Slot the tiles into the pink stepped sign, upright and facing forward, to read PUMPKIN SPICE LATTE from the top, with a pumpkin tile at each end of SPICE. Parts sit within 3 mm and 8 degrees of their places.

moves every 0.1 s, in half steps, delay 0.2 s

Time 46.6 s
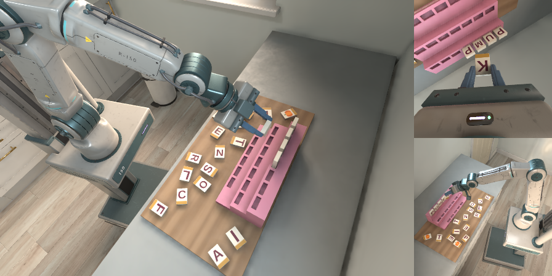C556 R528623326567572482556465575035e412544354

R508572460467494514500
R504558484480496510500
R502544494487498506500
R501526498494500504500
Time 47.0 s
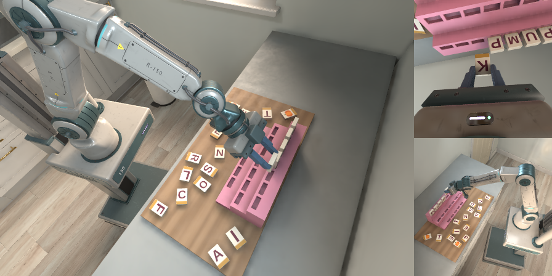C556 R530637314561571466553495585035e424549360

R500516500497500503500
hold
hold
hold
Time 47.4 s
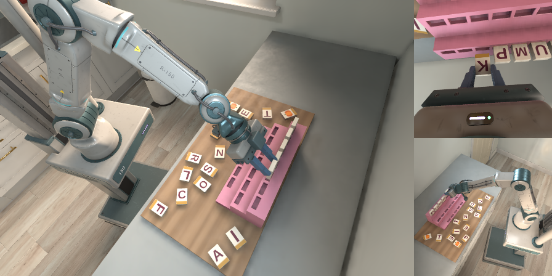C556 R530642313559571463553500585035e427551363

R500502500
R500508500
R499512502
R499514502
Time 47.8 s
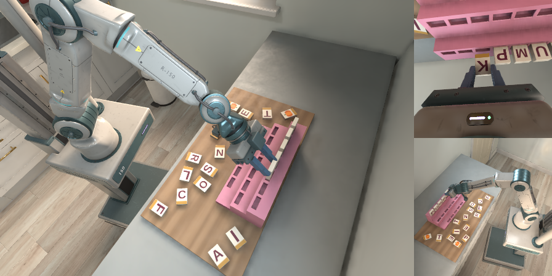C556 R530642313559571463553500585035e428551363

R501512504
R501512503
R502512501
R500512500
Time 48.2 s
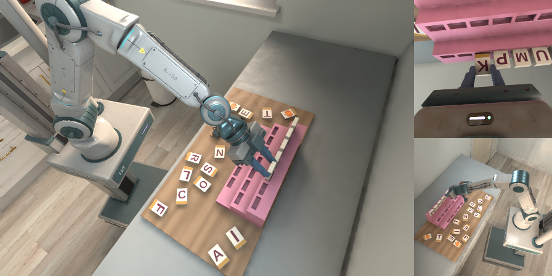C556 R530645314559571463553500585035e429552364

R500512500
R500512500
R500512500
hold
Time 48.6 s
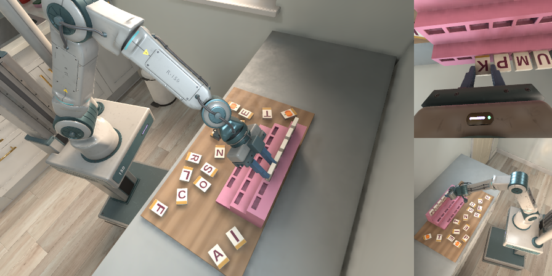C556 R530647314559571463553500585035e431553365

hold
R500504500502500501510
R498504499502500501505
R499502502
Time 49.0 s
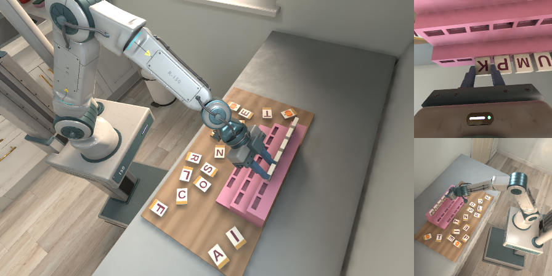C556 R530648313559571462553500585044e431553366

R494494504
R487484506
R481478510
R479474511497498503500
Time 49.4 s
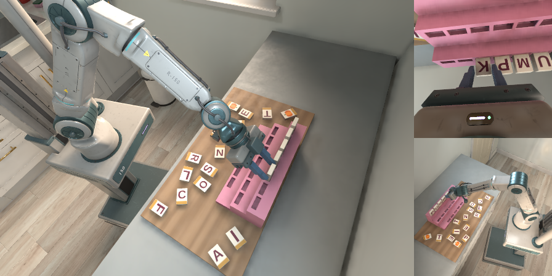C556 R529647314559571463553500585040e430552366

R481456506487486512500
R482436498472470524507
R480432484462456533500
R477446477459448538500
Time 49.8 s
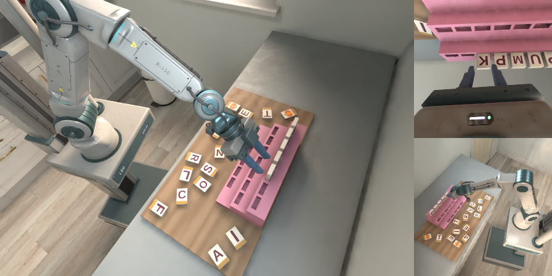C556 R525639316557573462544512589042e422548363

R476464468460446541500
R474474461459444543500
R473484458461442543500
R471494456461442543500
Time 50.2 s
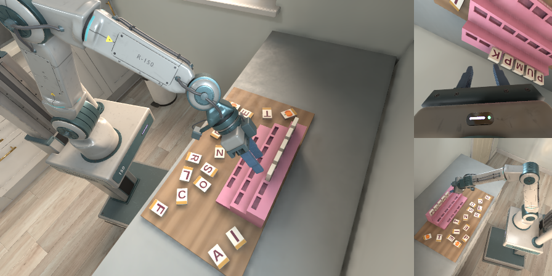C556 R520630310550577461501545589047e415545355

R472504454463440542500
R470512453463438542500
R471520451465436543500
R471526451465436543500
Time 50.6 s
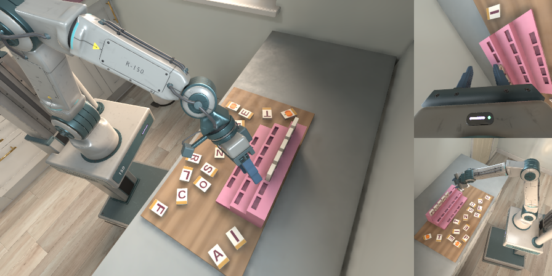C556 R514630300543581460452558565047e413545349

R472536449467436543500
R470544449467434543500
R471558451469432544500
R472568454471432545500
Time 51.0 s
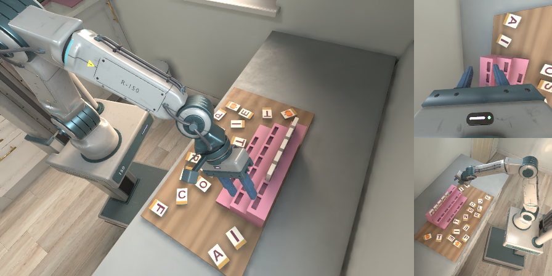C556 R508637290537584459415548521047e413547342

R475586457474432544500
R478598460475434540500
R483604470479442535500
R488600481483452528500e541538462
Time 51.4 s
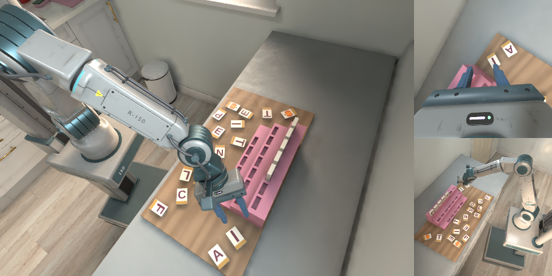C556 R503654282530586459406519470047e418552333

R495584492489466519500e537534473
R496560494491480512500
R500532500496490505500
hold
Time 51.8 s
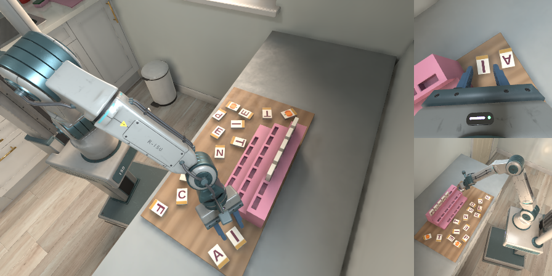C556 R501671279528587459416501446047e426559327

hold
hold
R500516500500498500500
R501530498
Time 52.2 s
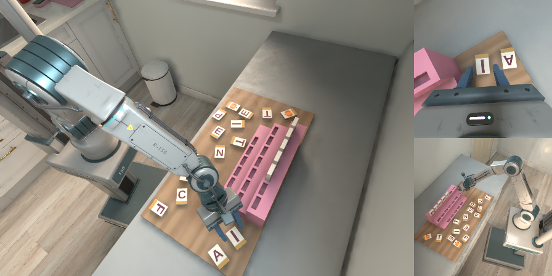C556 R501672279528587459417500444047e427559327

R499534497500498500500
R500526500
hold
hold
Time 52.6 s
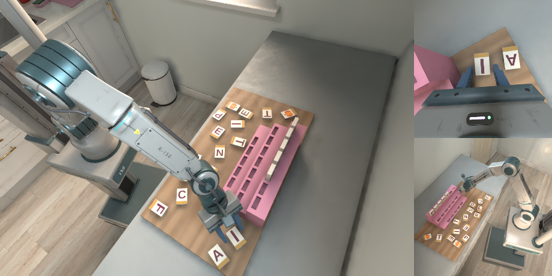C556 R501678279528587459418500443047e430562327

R500500500
R499500502500500500479
hold
hold
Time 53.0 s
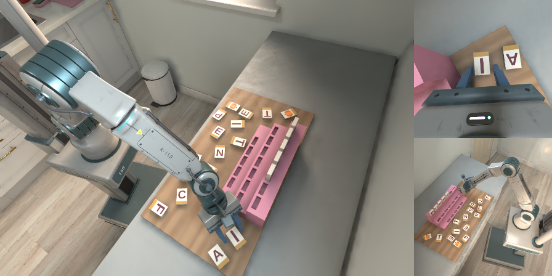C556 R501679279528587459418500443035e431562327

hold
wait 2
R500476500503502499500
R502448501506508494500
R503418503517524483500
